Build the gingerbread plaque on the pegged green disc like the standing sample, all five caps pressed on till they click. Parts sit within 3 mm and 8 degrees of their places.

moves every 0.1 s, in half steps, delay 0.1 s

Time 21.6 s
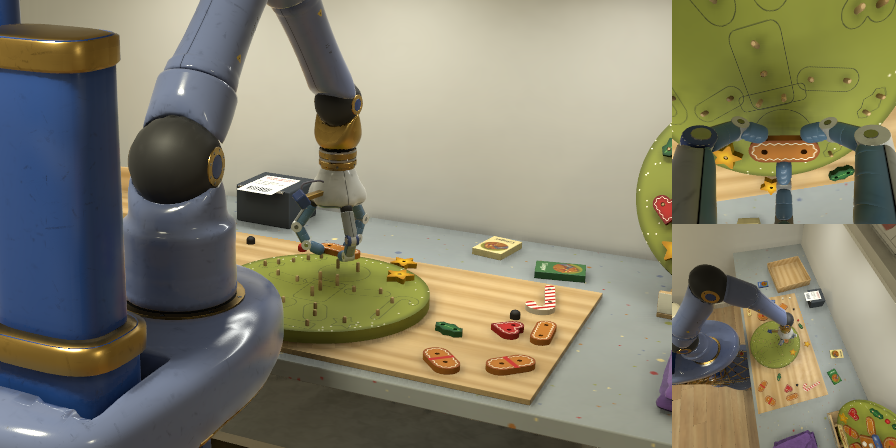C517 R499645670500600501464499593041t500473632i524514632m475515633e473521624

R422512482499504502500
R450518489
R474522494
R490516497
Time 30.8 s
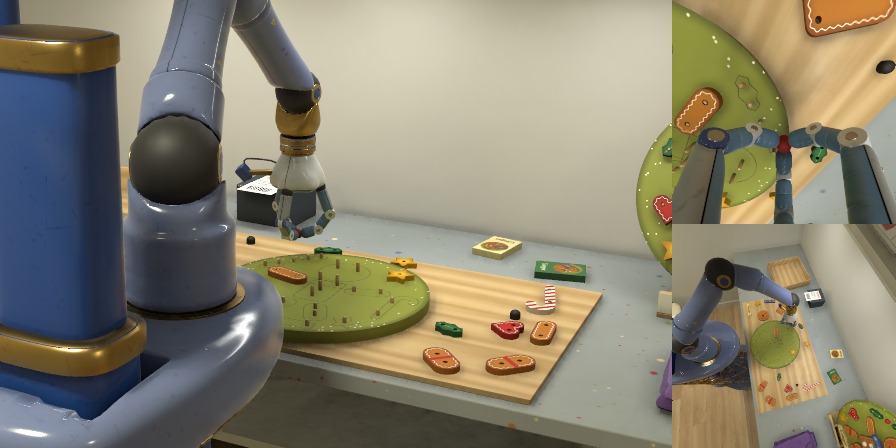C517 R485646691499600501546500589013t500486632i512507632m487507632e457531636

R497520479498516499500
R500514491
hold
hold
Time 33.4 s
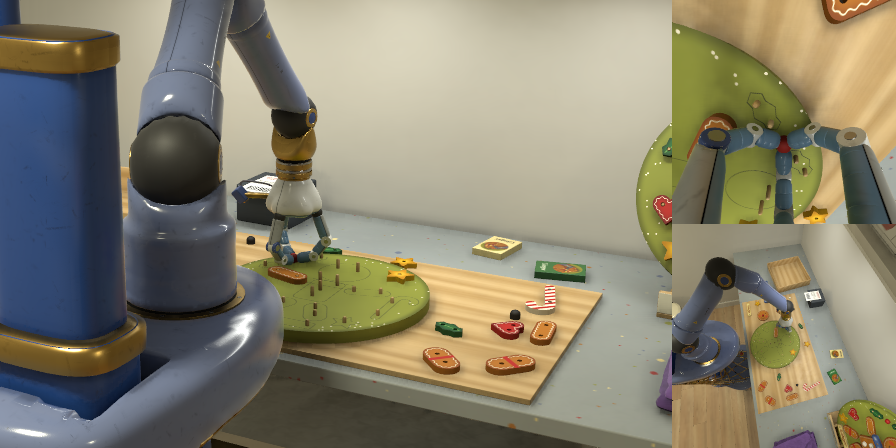C517 R484654685499600500558501581011t500487631i512506631m488506631e457533637

R500512500i485492489
R500512500m515491488
hold
R500504500
R500498500
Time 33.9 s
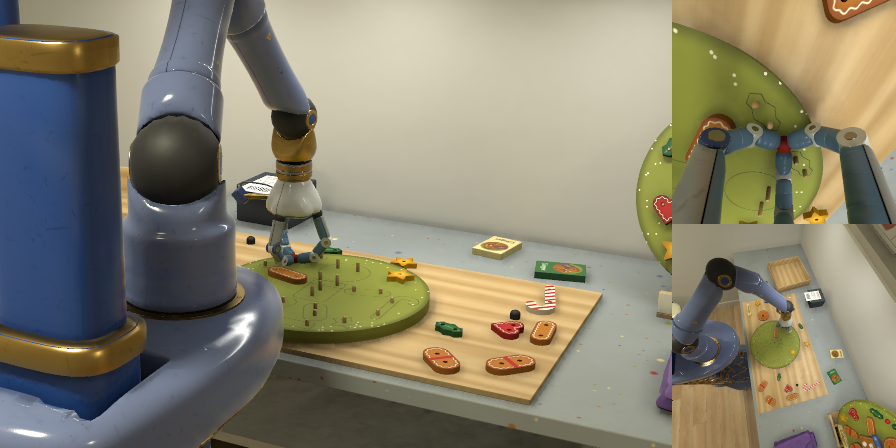C517 R484655686499600500558501581011t500487631i512506631m488506631e457533637

R500496500
hold
hold
Rt500506497i492496495m508495494
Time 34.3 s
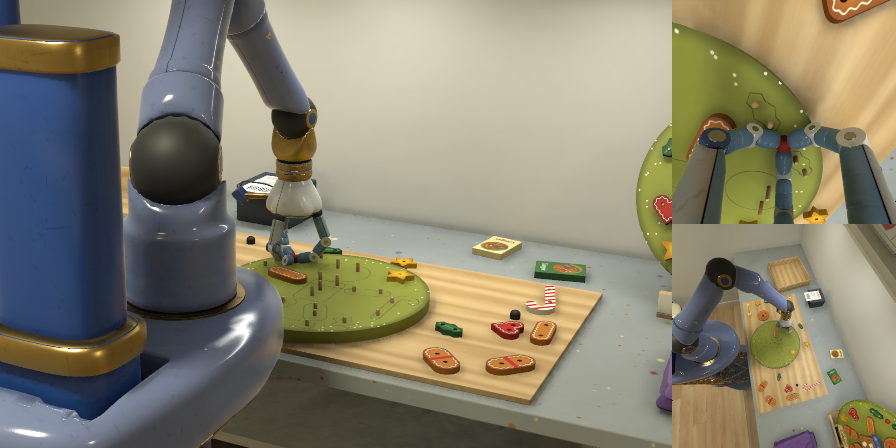C517 R484655686499600499558501581010t500487632i512506631m488506631e457533637

Rt500500499i499500500m501500500
Rt500499500i501500500m499500500
Rt500498500i501501500m499501500
Rt500498499i502501499m498501499
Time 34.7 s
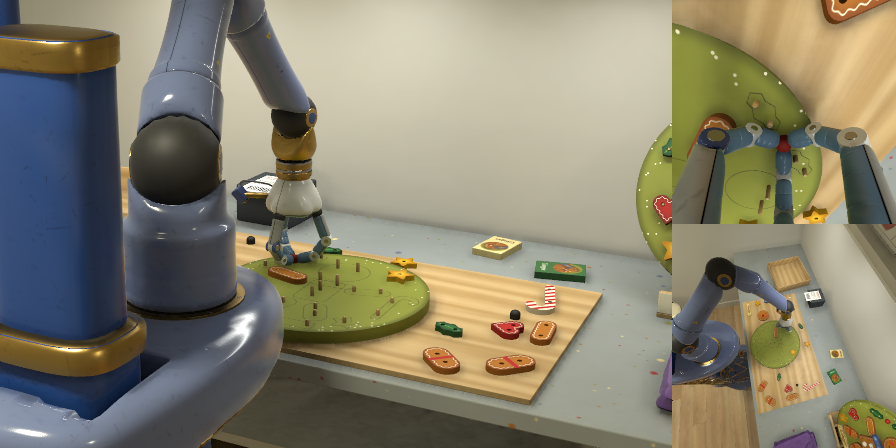C517 R484654686499600500558501581013t500485632i513507632m487507632e457533637

Rt500498499
hold
Rt500499501i501501501m499501501
R501496498t500499501i501501501m499501501
R501488498t500499501m499501501
R500476500i501501501m499501501
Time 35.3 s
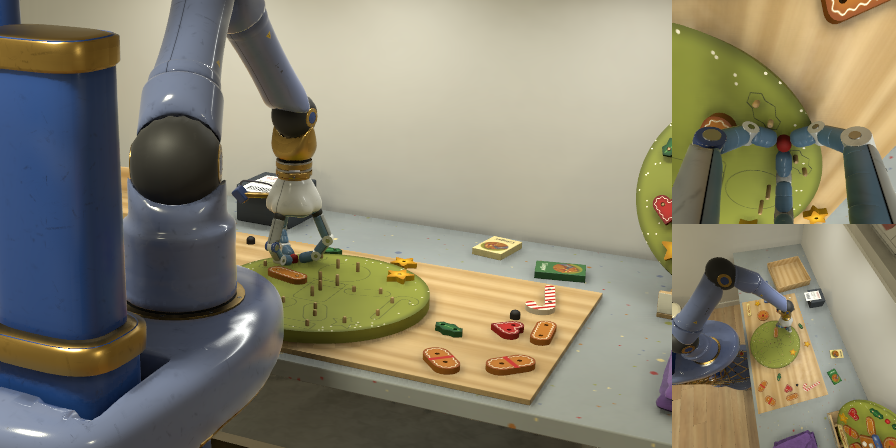C517 R484654685499600500558501581018t500482632i515508632m485508632e457532637

R503464504500502500500
R503468504
R501484503500502500500
hold
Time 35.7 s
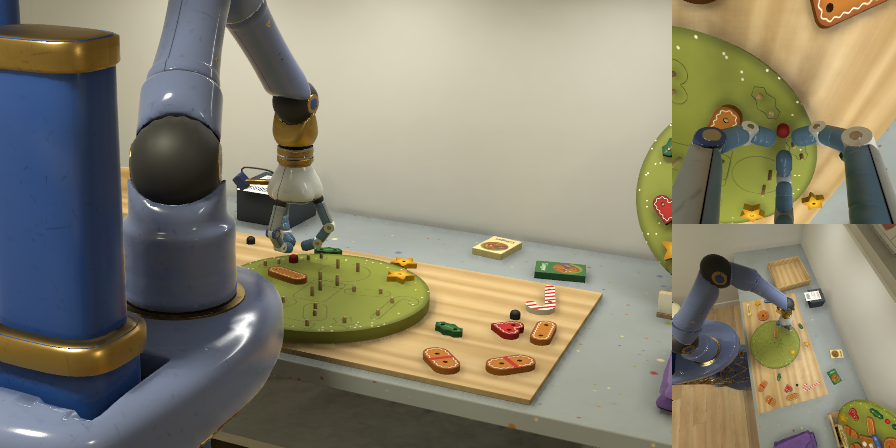C517 R485648686499600500559501581020t500482632i516509633m485509632e456529635

R500500500
hold
R507496508500506500500t500494500i505503500m495503500
R517490524500516500500t500490501i508505500m492505500
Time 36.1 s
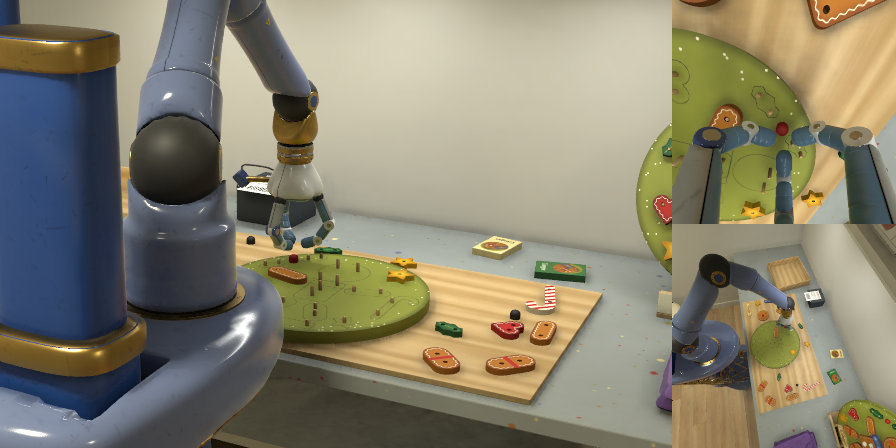C517 R485648686499600500560501580020t500482632i516509633m484509632e456529634

R532488544500528500500t500492500
R545494562500540500500
R553500570500546500500m498501500
R554504571500548500500
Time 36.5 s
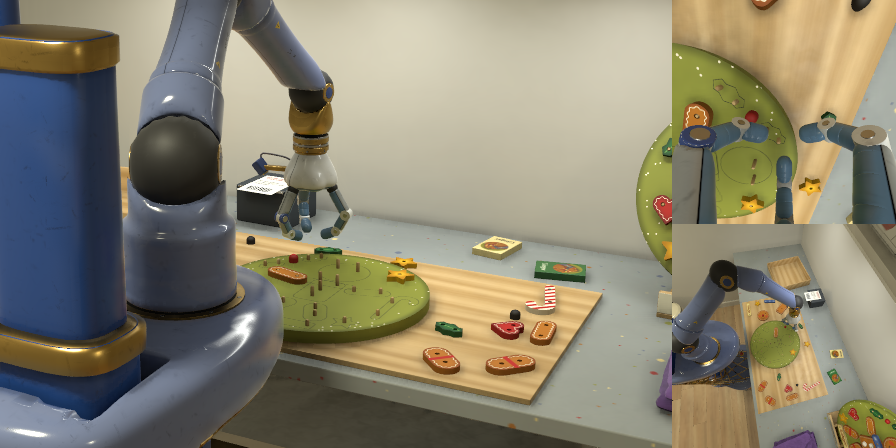C517 R492646696499600499577501564038t500473632i523513633m477514632e458535639

R544510560500540500500
R533520543503530499500
R521524526503518499500
R510522512
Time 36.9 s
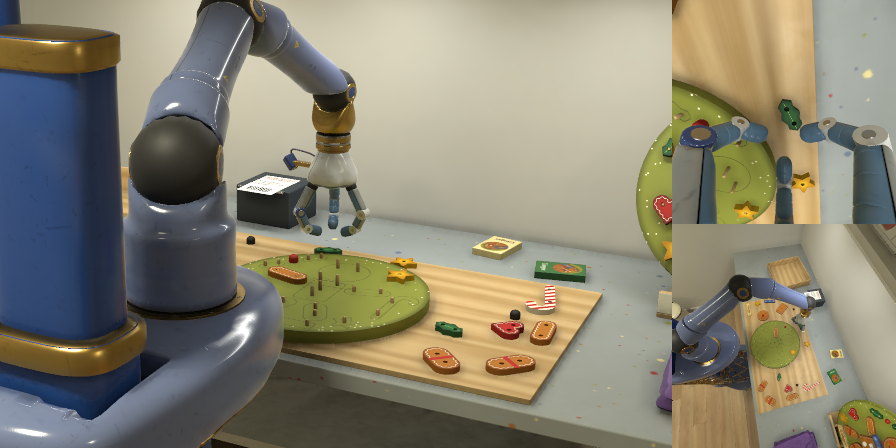C517 R501649708499600499591501541039t500472632i524514633m476514632e464551646

R503514504
R500506500
hold
hold
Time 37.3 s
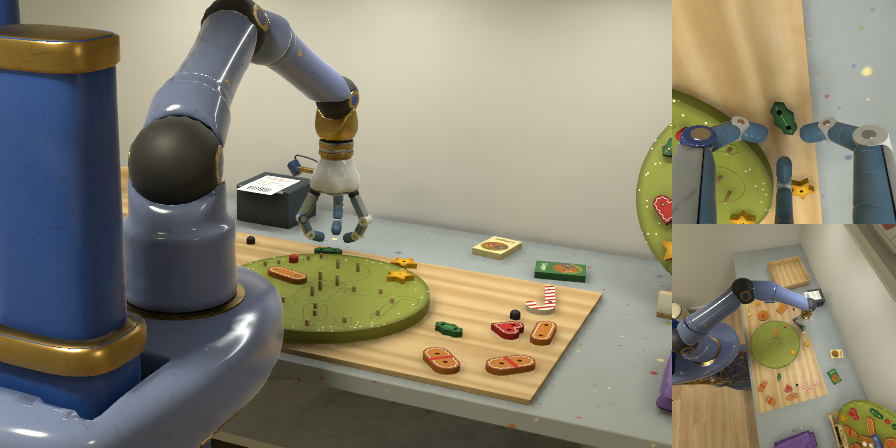C517 R501652708499600499591501541039t500472632i524514633m476514632e465552647

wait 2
R500510500500498500500
R500522500500496500500
R500530500500496500500
R500530500500496500500
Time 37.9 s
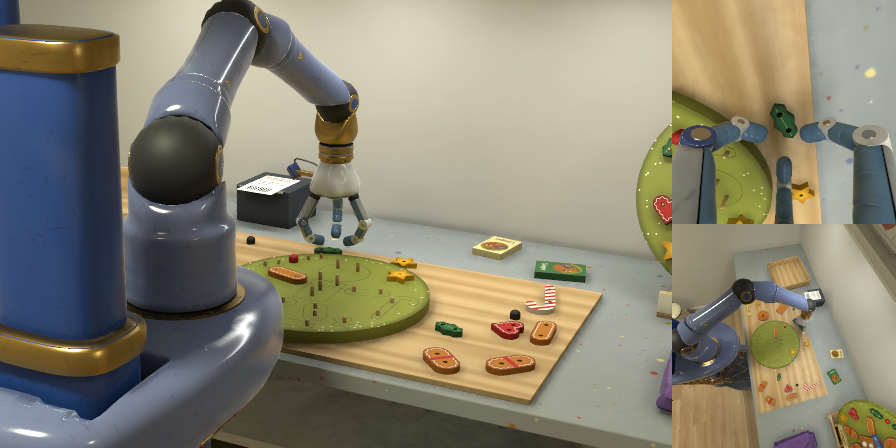C517 R501654708499600499591501542039t500472632i524514633m476514632e465553647

R500526500
R500518500
R498510499
hold
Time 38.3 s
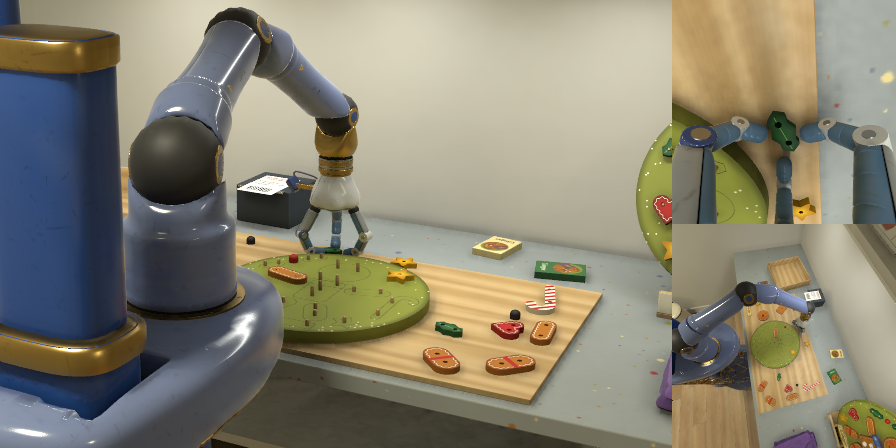C517 R501659709499600499590501543039t500472632i524514633m476514632e466557648

hold
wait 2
Rt500506500i496497500m504497500
hold
Rt500505500i496497500m504498500
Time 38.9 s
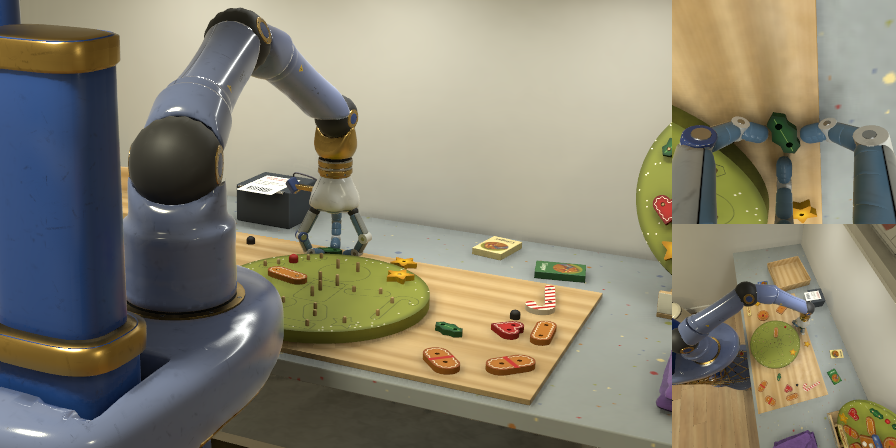C517 R501659708499600499590501543037t500474632i523514632m477513632e466557648

Rt500503500i496498500m504498500
Rt500499499i499499499m501499499
Ri499499499
Rt500501499i498498499m501499499
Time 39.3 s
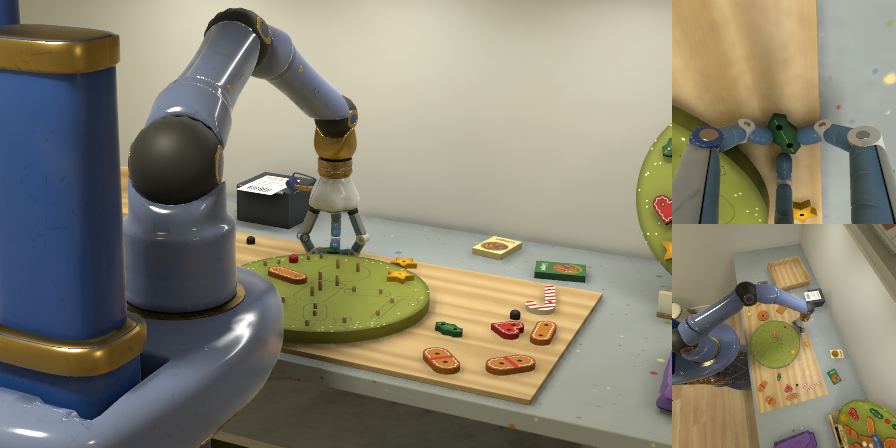C517 R501659708499600499590501543028t500478632i519512632m482511632e466557648

R500502500
R500504500
R500506500t500501500
R500500500
R502488501e492494498
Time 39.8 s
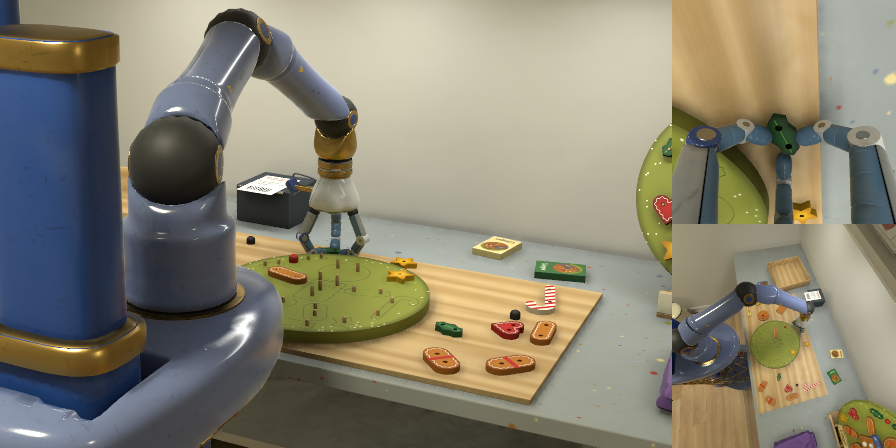C517 R501660708499600499590501544027t500478632i519511632m483510631e466557648

R501470498e491482496
R499452497e491470491
R498446490500490500500
R494450475500478500500
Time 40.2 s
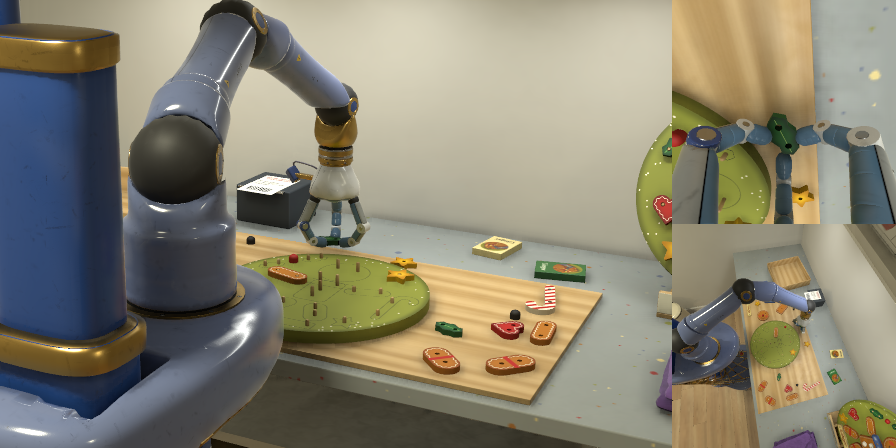C517 R501653708499600499590501544027t500477632i519511632m483510631e464553647

R487462454500462500500
R481478435500444500500
R481494430500440500500
R483510438497448501500
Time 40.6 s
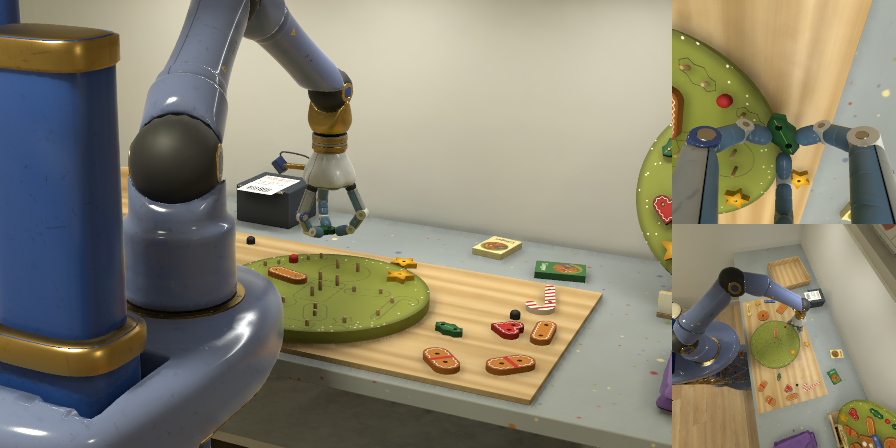C517 R498646697499600500571500570027t500477632i519511632m483510631e462540641

R490520457497464501500
R495522478497482501500
R498514490500494500500
R499506497500498500500
